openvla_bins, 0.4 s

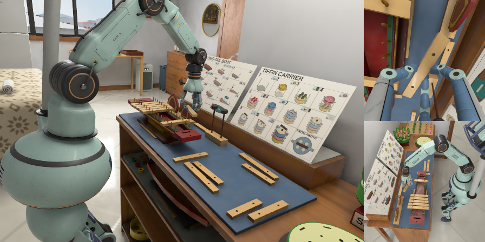R 48 -59 1241, -6 94 35, 98 -2 21, 28, tips 0 -24 146, 18 11 147, -18 12 146. Base. Camera 501, 7 -94 -34

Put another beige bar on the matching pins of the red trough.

87 106 119 122 216 159 24 128 128 128 128 128 128 128 128 128 128 128 128
